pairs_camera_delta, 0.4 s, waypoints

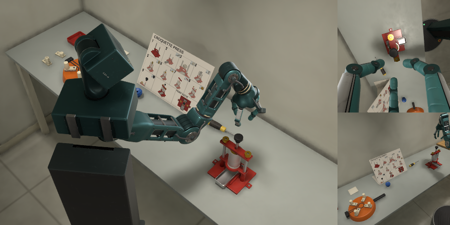R 286 20 1547, 1 68 73, -100 3 -1, 47, tips 0 -32 153, 28 16 152, -28 16 152. Base. Camera 1537, -1 -68 -73

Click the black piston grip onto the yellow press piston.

done
